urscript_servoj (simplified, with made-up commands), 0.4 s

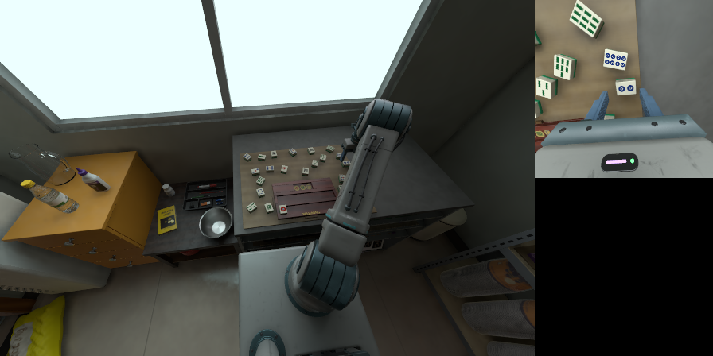R joints 33 55 0 73 1 53 -32, 590 -345 61, 0 1 -100, -3 -100 -1, 56. Torso joints 531. Base. Camera -2 141 735, 61 -7 -79, -11 -99 0
servoj([0.5726, 0.9590, -0.0086, 1.2698, 0.0127, 0.9169, -0.5570])
rq_move(125)
set_torso([0.531])
set_base([0.000, 0.000, 0.0000])

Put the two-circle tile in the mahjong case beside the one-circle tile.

servoj([0.5785, 0.9770, -0.0049, 1.2402, 0.0064, 0.9246, -0.5793])
set_base([0.000, 0.000, 0.0001])
